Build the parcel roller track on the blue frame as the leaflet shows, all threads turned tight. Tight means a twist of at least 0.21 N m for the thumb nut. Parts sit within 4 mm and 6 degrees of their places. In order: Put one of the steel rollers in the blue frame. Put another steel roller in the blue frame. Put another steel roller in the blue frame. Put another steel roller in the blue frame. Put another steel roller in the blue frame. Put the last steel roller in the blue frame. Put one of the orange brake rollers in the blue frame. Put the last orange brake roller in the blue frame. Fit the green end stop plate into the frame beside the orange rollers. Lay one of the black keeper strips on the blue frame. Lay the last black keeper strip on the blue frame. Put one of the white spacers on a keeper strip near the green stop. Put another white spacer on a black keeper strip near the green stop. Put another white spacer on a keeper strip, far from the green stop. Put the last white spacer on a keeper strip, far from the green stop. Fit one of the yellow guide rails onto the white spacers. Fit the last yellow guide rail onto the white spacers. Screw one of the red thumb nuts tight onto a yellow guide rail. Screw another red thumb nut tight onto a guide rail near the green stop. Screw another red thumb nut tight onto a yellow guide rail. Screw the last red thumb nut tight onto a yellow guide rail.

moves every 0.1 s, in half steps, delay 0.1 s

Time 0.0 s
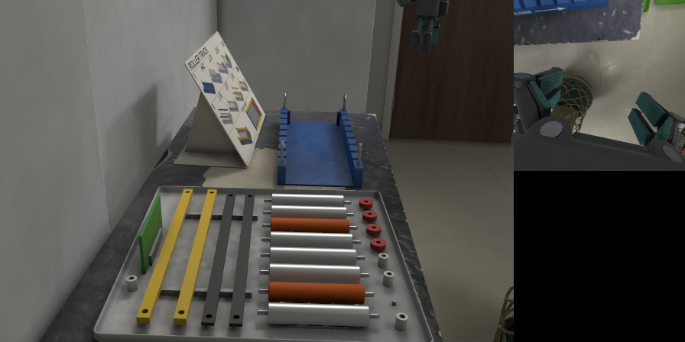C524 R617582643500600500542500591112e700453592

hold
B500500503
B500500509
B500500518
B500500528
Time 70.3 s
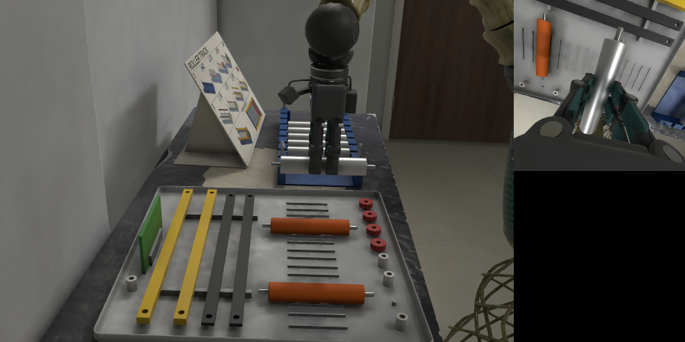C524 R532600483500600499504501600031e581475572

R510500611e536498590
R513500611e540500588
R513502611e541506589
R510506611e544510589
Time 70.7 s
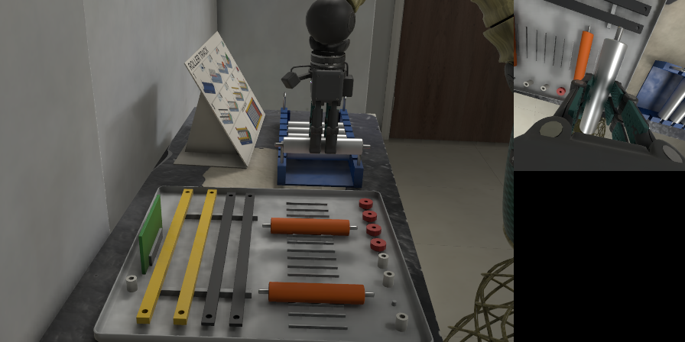C524 R534600508500600499504501600031e589475592

R510510611e544514586
R512512610e545516585
R514518609e544520582
R513528608502502501500e541526577
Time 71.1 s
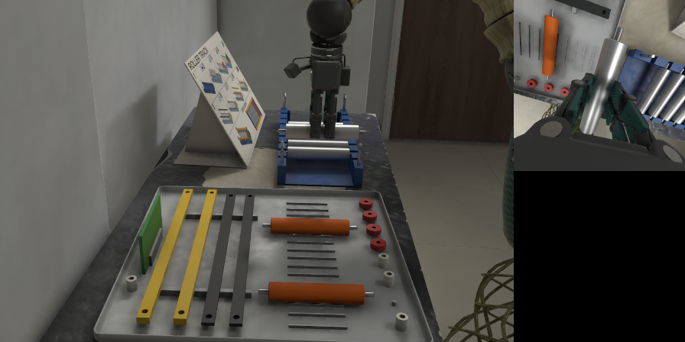C524 R536601532500600499504501600031e598478612

R511540604e534530569
R510552589e518530553
R508564567e500528534
R503566544
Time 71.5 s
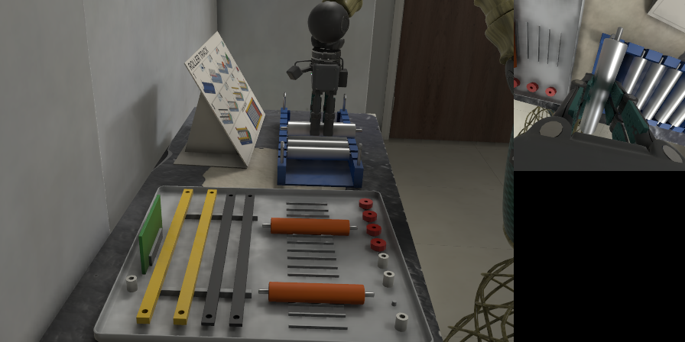C524 R538610554499600499505501600031e606484628

R502558521
R501540506
R502524501
R502510501
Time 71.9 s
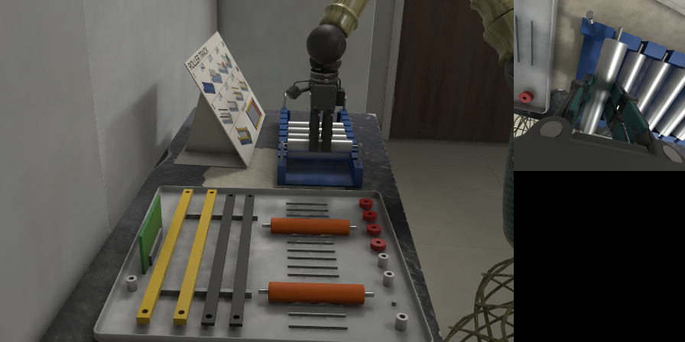C524 R538622560499600500505500600031e601488629

R500502500
hold
hold
hold
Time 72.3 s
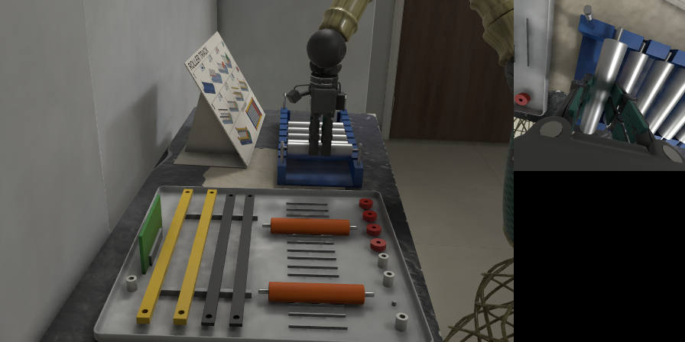C524 R538624560499600500505500600031e600488629

hold
R501504498
R501514498e489508502
R501526498e481512499
R501532498
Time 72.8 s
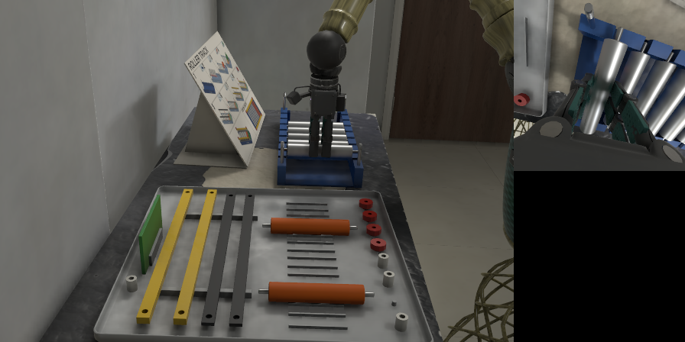C524 R538625560499600500505500600031e599488629

R501526498
R500514500
hold
hold
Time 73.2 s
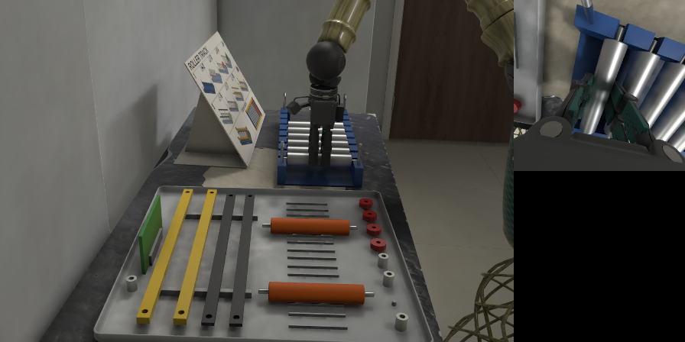C524 R538631560499600500505500600031e595490627

R501498498
hold
hold
hold
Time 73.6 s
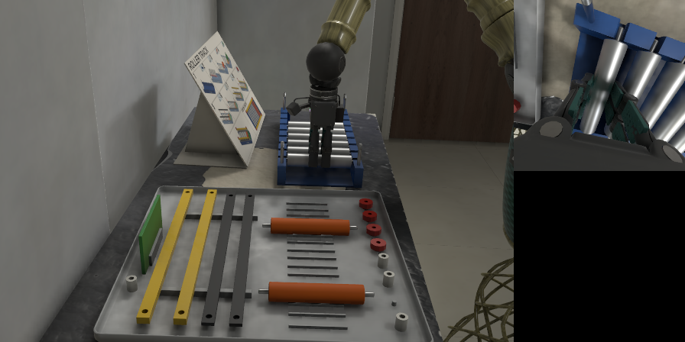C524 R538631560499600500505500600031e595490627

R500500500500500500510
R500500500500500500505
hold
hold
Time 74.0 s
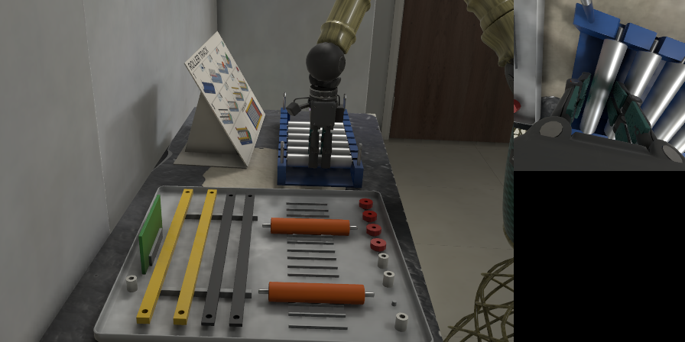C524 R538631560499600500505500600037e595490627

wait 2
R501494498
R501486498
R500470497
R500450493e531490512
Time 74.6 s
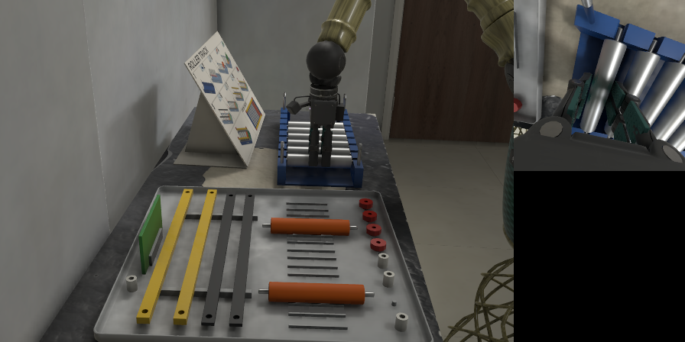C524 R539630560499600500505500600036e596489627

R495442469
R488450435
R482468405e461476435
R482484393501498498500e445484423
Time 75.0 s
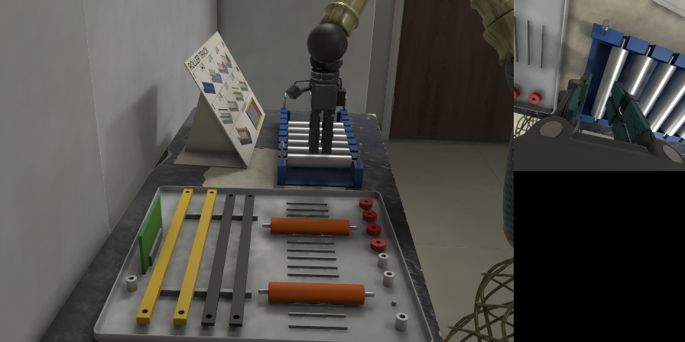C524 R537619553499600500505500600036e599485624

R484496392e442488416
R483500391e444492414
R483500391e446494414
R481500390e449498414
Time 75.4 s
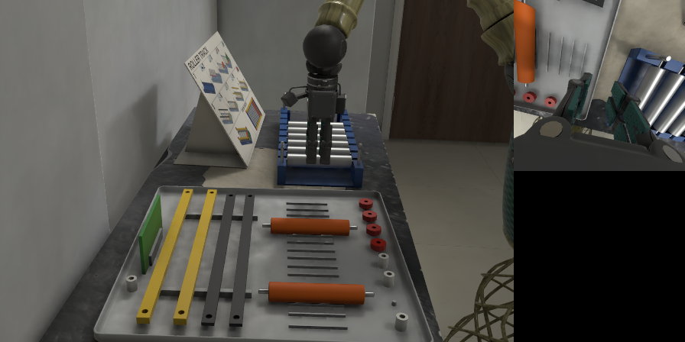C524 R534617529500600501504499600036e587482605

R481502390497498500500e452502413
R481502390e455506413
R484508397e458510418
R485516408e460514422
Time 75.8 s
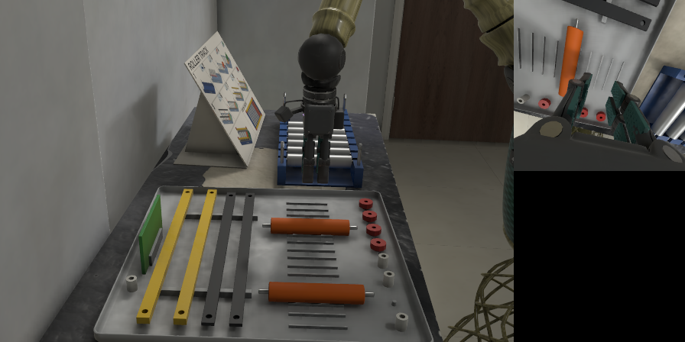C524 R530617505500600500503500600036e577482585

R488528432e464518437
R493538463e469520458
R498538486
R498524499
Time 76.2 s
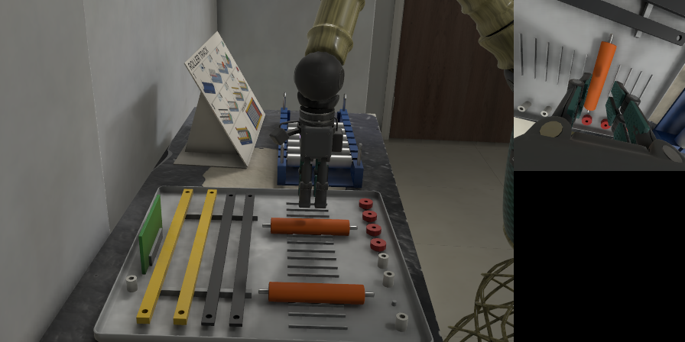C524 R528623490500600500503500600036e569485571

R500510500
hold
R500500500
hold
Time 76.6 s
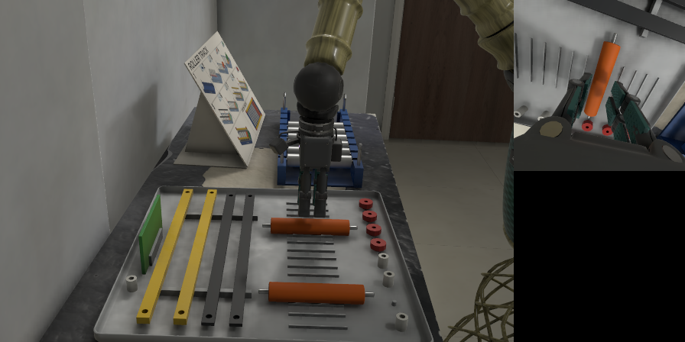C524 R528626490500600500503500600036e568486569

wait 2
R500508500501500498506
R500520500
R498538499
R498550499
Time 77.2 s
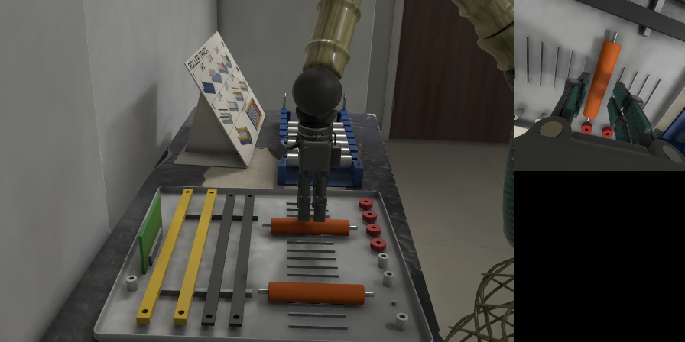C524 R528629490500600500503500600042e566487568

R499542502e481520486
R500524500
hold
R501502498
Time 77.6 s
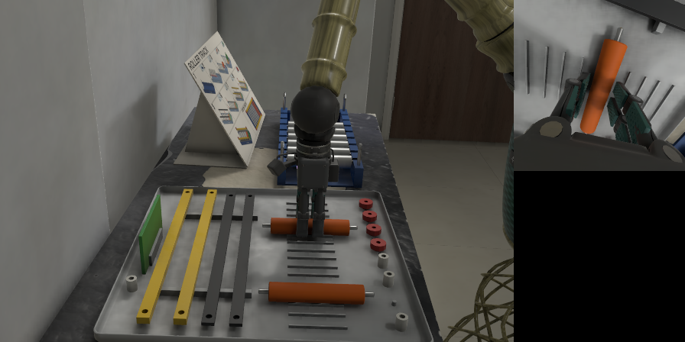C524 R528637490501600500503500600042e563491565

hold
hold
R500500500500500500460
R500500500500500500460
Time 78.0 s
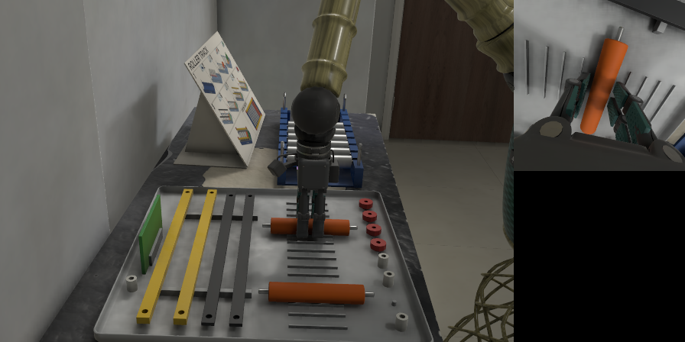C524 R528637490500600500503500600042e563491564

R500500500500500500460
hold
R500498500
R500492500
R500480500
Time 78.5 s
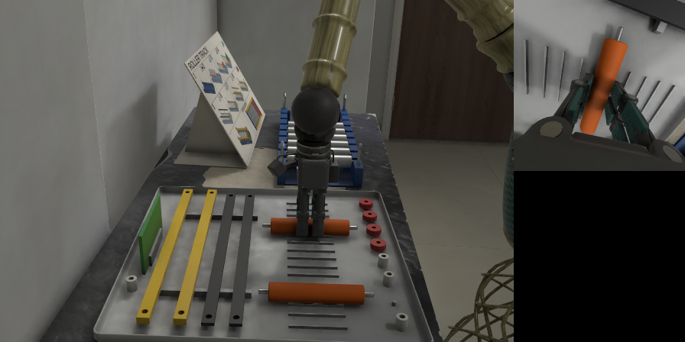C524 R528637490500600500503500600031e563491564

R500458500
R502438504e527476534
R503422520e537472554
R504418542e547470569
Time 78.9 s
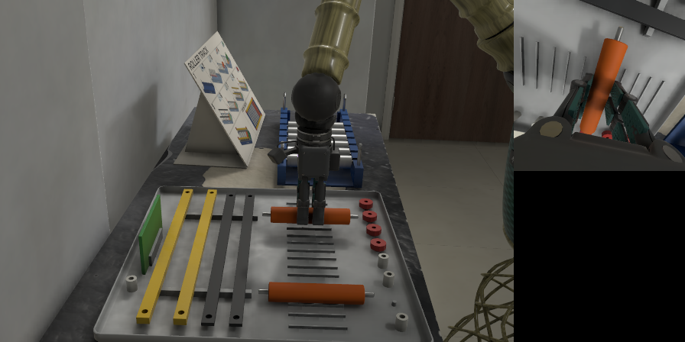C524 R528629490500600500503500600031e566487568

R508428567e552472585
R511442587e553478593
R513460598e552488595
R514472604e554496596
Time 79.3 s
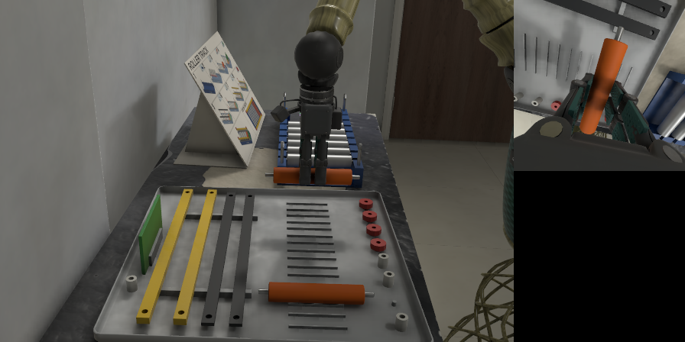C524 R529613504500600500503500600031e577481586

R514480607e553502593
R511486607e553504590
R513492608e555510587
R512494610e558514587
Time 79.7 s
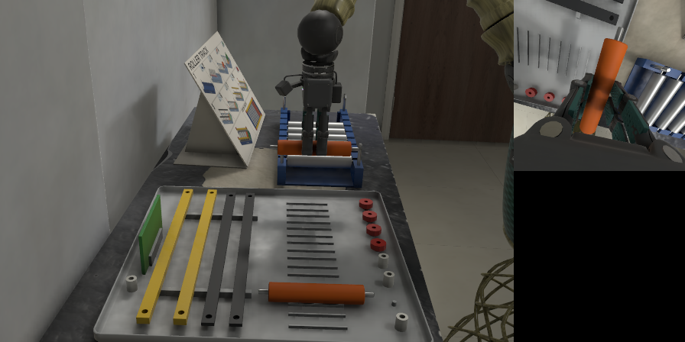C524 R531608527500600499503501600031e589482608

R512498610e559520585
R513500608e559522582
R513500608e563526580
R513498608e565528577
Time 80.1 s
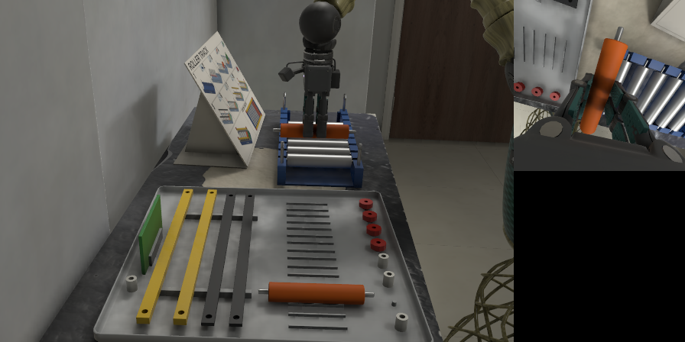C524 R534608551500600499503501600031e602486628

R513500608501502498500e566534575
R512500610e569536572
R512502610e571538566
R512500610e571540562
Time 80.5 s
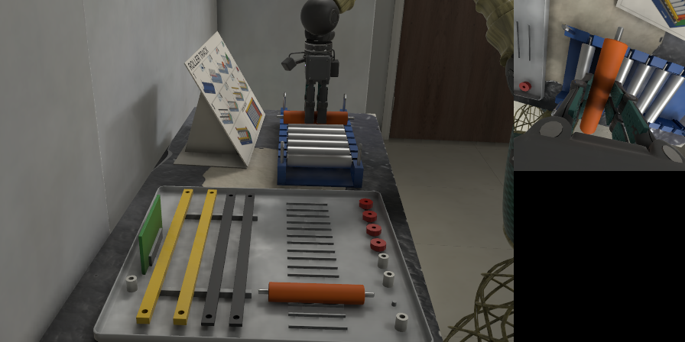C524 R536608575501600499504501600031e617494646

R513500608e571542559
R512500605e566542553
R508500577e547536537
R505500548e529550538
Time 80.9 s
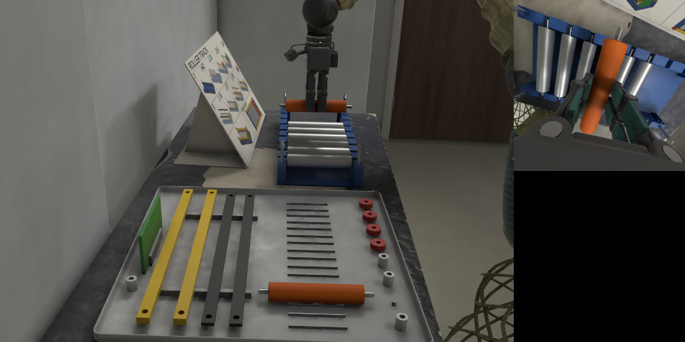C524 R539608598500600499504501600031e632505659

R503498534e520588557
R503500534e519614566
R503502534e519610556
R502500531e518594543
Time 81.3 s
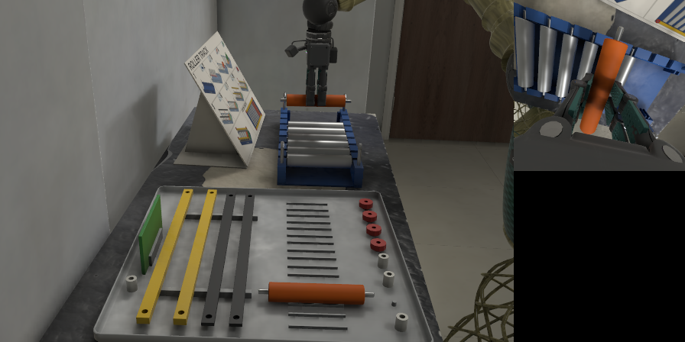C524 R539608608500600499504500600031e638523671

R503498537e518604540
R506500549e524628542
R507506562500502500500e527632534
R508510570e528630526
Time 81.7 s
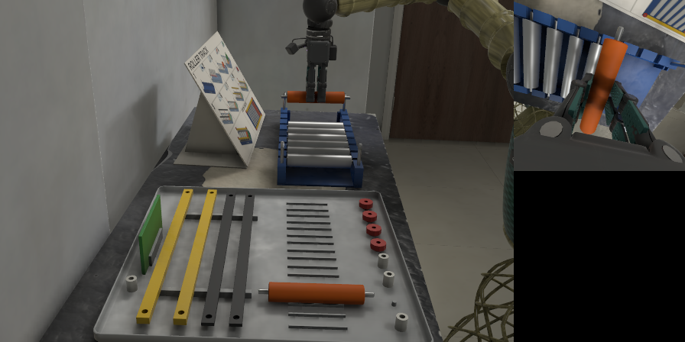C524 R540608617500600499504501600031e642548681

R508514575e524632518
R508518577e523622509
R509532576e525598503
R509544566e532570501
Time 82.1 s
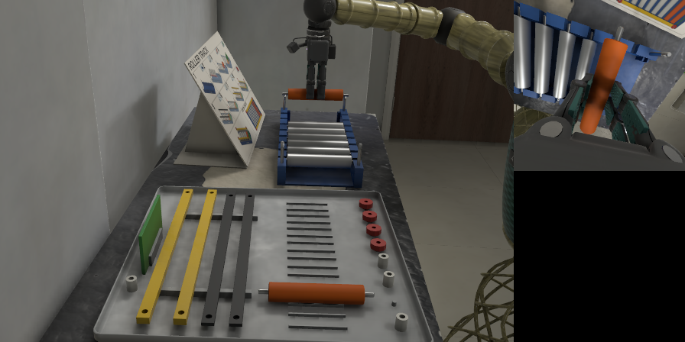C524 R542611634500600498505502600031e648577685

R506552546e526544499
R504548522e520520500
R501534506e514506501
R501518498e507502500
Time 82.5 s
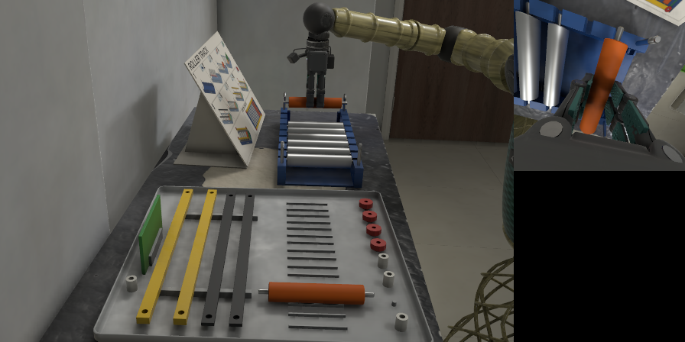C524 R543621644500600499505501600031e653587685

R498504496
hold
hold
hold
